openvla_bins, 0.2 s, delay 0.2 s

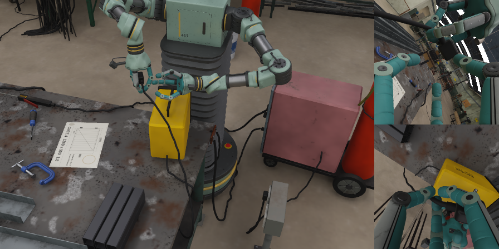R -174 -138 1461, 6 84 55, 23 -54 81, 6, tips 0 -11 147, 9 6 146, -9 6 146. L -117 -161 1528, -95 4 -32, 20 -72 -67, 62, tips 0 39 146, 34 -19 146, -34 -19 147. Camera 2003, 1 -75 -66

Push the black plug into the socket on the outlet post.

128 128 128 128 128 128 0 128 128 128 128 128 129 128 128 128 127 123 125 145 126 128 93 128 125 127 123 130 127 133 130 127
